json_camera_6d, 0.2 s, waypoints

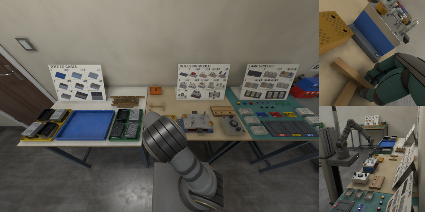R 66 181 719, 0 67 74, 100 -4 4, 7, tips 12 28 104, 21 48 105, 5 49 105. Base. Head 0 48. Camera 675, 0 -67 -74
{"arm": {"position": [0.066, 0.181, 0.719], "rotation": [-0.053, -0.740, 0.671, 0.999, -0.038, 0.037], "gripper": 0.007, "thumb": [0.012, 0.028, 0.104], "index": [0.021, 0.048, 0.105], "middle": [0.005, 0.049, 0.105]}, "base": [0.000, 0.000, 0.000], "head": [0.000, 0.837]}

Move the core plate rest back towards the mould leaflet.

{"arm": {"position": [0.067, 0.125, 0.661], "rotation": [-0.049, -0.742, 0.668, 0.999, -0.033, 0.037], "gripper": 0.000, "thumb": [0.014, 0.043, 0.099], "index": [0.019, 0.041, 0.103], "middle": [0.005, 0.043, 0.102]}, "base": [0.000, 0.000, 0.000], "head": [0.002, 0.839]}
